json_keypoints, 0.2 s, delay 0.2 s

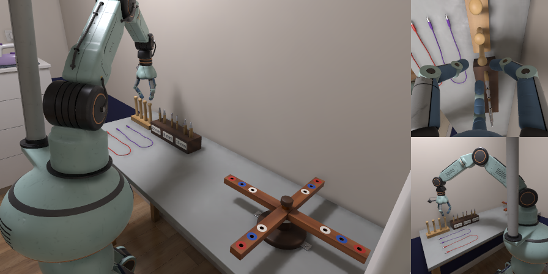R 443 382 171, 0 0 -100, 77 -64 0, 40, tips 0 -28 146, 24 13 146, -24 14 146. Base. Camera -256 -682 575, 65 62 -44, 70 -71 3
{"arm": {"points": [443.4, 382.6, 291.5, 419.8, 401.2, 171.5, 465.9, 363.1, 171.4], "thumb": [0.0, -28.3, 146.5], "index": [24.0, 13.5, 146.1], "middle": [-24.1, 14.1, 146.2]}, "base": [0.0, 0.0, 0.000]}

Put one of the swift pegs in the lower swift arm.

{"arm": {"points": [449.2, 381.2, 266.5, 430.4, 396.1, 146.6, 466.9, 365.8, 146.5], "thumb": [0.0, -20.1, 144.8], "index": [15.9, 9.3, 143.9], "middle": [-15.6, 9.1, 144.0]}, "base": [0.0, 0.3, 0.000]}
